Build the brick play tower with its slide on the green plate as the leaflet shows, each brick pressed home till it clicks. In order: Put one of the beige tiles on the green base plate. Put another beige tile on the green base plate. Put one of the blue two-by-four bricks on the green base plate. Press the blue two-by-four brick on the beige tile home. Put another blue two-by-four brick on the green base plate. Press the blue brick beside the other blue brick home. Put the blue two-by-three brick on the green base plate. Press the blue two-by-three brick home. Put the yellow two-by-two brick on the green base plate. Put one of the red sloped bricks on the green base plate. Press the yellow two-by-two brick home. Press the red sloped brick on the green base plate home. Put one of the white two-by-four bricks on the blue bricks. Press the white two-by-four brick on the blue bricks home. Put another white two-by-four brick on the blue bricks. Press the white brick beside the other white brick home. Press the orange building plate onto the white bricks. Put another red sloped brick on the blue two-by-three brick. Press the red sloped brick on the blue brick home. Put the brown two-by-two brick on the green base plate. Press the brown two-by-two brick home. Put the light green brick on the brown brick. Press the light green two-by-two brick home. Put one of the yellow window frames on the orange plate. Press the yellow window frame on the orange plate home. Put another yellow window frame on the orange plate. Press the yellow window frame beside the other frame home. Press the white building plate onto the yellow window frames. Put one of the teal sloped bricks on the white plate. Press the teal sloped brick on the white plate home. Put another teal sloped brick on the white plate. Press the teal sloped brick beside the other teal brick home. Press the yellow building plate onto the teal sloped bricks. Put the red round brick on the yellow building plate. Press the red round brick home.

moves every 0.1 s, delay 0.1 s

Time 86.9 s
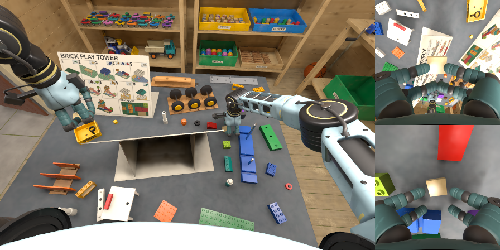C556 R551667357509600500497501600037t519473612i519527612m481527611r481473611e574571298 L432584314506600508460495591020t519517608i519481608m481494608r481506608e375548258 E504556

R500503499
hold
Rt500502498i500498498m500497498r500503498
hold
Rt500502498i500498498r500503498
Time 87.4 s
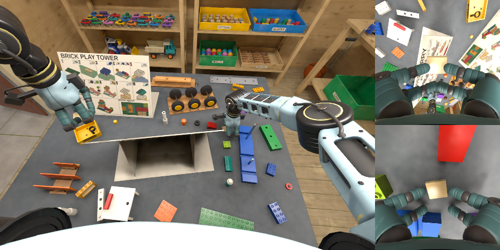C556 R551668357509600500497500600034t519475610i519525610m481525610r481475610e573571298 L432584314506600508460496591020t519517608i519481608m481494608r481506608e375548259 E504556

Rt500503499i500497499m500497499r500503499
Rt500504499i500496499m500496499r500504499
Rt500504500i500496500m500496500r500505500
Rt500505500i500495500m500495500r500505500
Rt500505500i500495500m500495500r500505500
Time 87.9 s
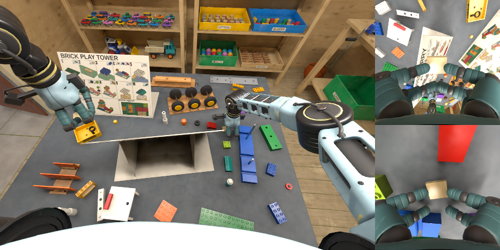C556 R551668357509600500497500600025t519479609i519521609m481521609r481480609e573571298 L432584314506600508460495591020t519517608i519481608m481494608r481506608e375548259 E504556

Rt500500499i500500499m500495500r500505500
Rt500499499i500501499m500495500r500505500
Rm500495500r500505500
Rm500495500r500505500
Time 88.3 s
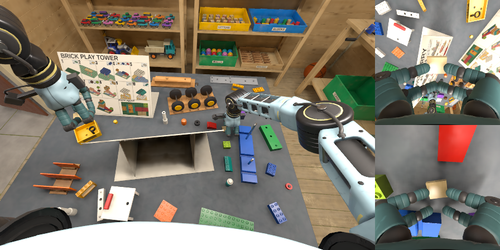C556 R551667357509600500497500600025t519480609i519521609m481515609r481486609e573571298 L432584314506600508460496591020t519517608i519481608m481494608r481506608e375548259 E504556

Rm500495500r500505500
Rm500495500r500505500
Rm500495500r500505500 Lt500499500i500505497
Rm500495500r500505500
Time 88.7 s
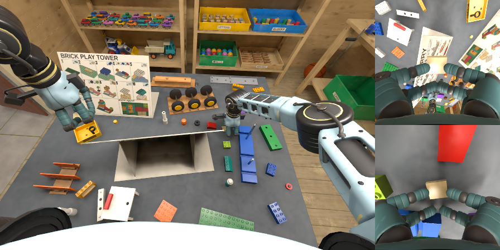C556 R551667357509600500497500600025t519480609i519521609m481509609r481491609e573571298 L432584314506600508460495591020t519517609i519481608m481494608r481506608e375548259 E504556

Rm500495500r500505500
Rt500501499i500497499m500499498r500501498
Rt500503499i500495498m500498497r500502497
Ri500496498
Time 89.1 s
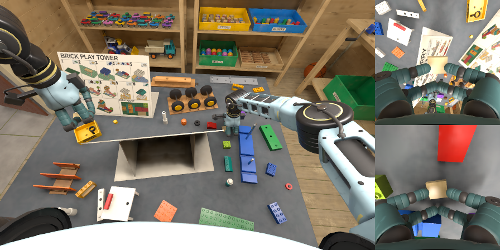C556 R551667357509600500497500600022t519481608i519519608m481507608r481494608e573571298 L432584314506600508460496591020t519518610i519482607m481494608r481506608e375548259 E504556

Ri500496499m500497498r500503498 Lt500497498i500503499
hold
hold
R501497498t500502499
R501494498
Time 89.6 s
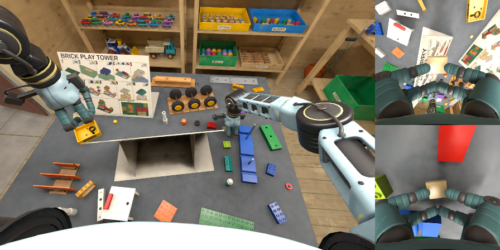C556 R551667357509600500497500600021t519481608i519519608m481507608r481494608e573571298 L432584314506600508460496591020t519518609i519481608m481494608r481506608e375548259 E504556

R501491498
R501488499m500497498
R501486499
R501482499
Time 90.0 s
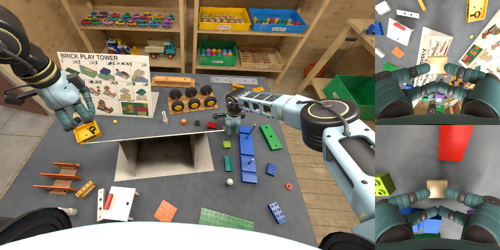C556 R551665357509600500497500600020t519482608i519518608m481507608r481494608e575569298 L432584314506600508460496591020t519518609i519481608m481494608r481506608e375548258 E504556

R502474502500502501500
R502465504500506501500
R505452504500514500500
R508442499500522500500
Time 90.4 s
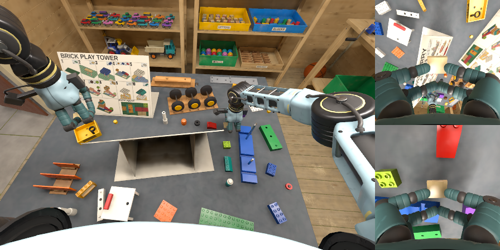C556 R552655358508600500501500600020t519482608i519518608m481506608r481494608e580562298 L432584314506600508460496591020t519518609i519481608m481494608r481506608e375548258 E504556

R512434490500530500500
R516430480500534500500e535455487 Le500501502
R519430469499536500500e539454480
R521433461499537501500i500497498
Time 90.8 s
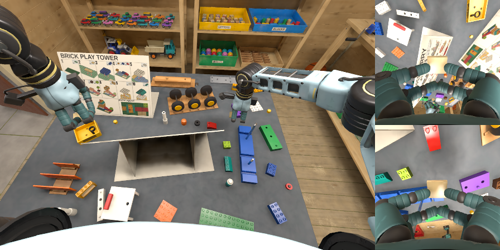C556 R555634355508600498534499594020t519482608i519518608m481506608r481494608e591547294 L432584314506600507460496591020t519518609i519481608m481494608r481506608e375548258 E504556

R523438454499537501500
R524442449499537501500
R524445445498537500500
R524448442498536500500
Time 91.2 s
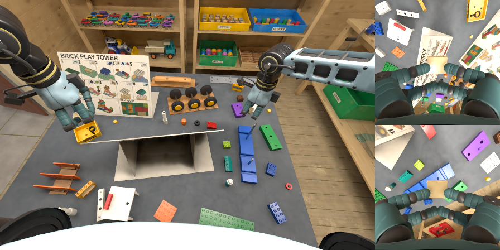C556 R563613340505600496570499571020t519482608i519518608m481506608r481494608e607536281 L432584314506600507460496591020t519518609i519481608m481494608r481506608e375548259 E504556

R524450440498530500500
R524452440498521500500
R522457444498512500500e527499449
R520462449
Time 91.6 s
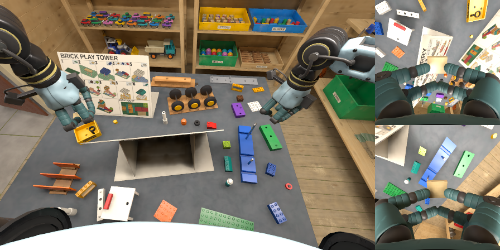C556 R571596321503600494589500545020t519482608i519518608m481506608r481494608e619534263 L432584314506600507460496591020t519518609i519481608m481494608r481506608e375548259 E504556

R517468458
R513475467
R508484479
R504492489
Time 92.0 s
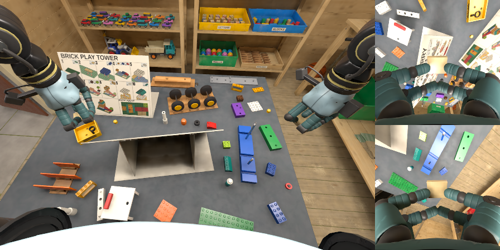C556 R576585308503600494590500543020t519482608i519518608m481506608r481494608e624537252 L432584314506600508460496591020t519518609i519481608m481494608r481506608e375548259 E504556

hold
hold
hold
hold
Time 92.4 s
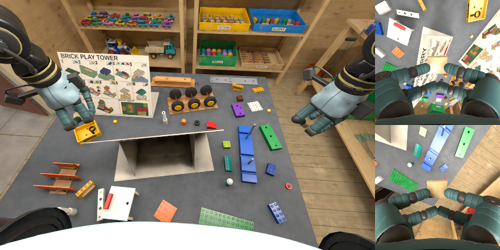C556 R577584306503600492590501543020t519482608i519518608m481506608r481494608e624537251 L432584314506600508460496591020t519518609i519481608m481494608r481506608e375548259 E504556

hold
hold
hold
R499500499
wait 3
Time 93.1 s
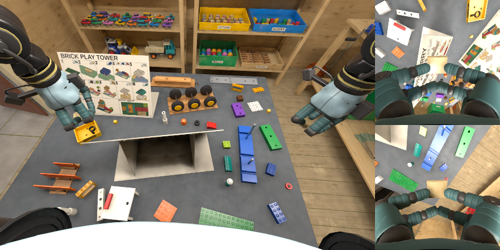C556 R577584306503600492590501543020t519482608i519518608m481506608r481494608e624537252 L432584314506600508460495591020t519518609i519481608m481494608r481506608e375548259 E504556

B499500500
B493498500
B482495500
B469491500
B457488501
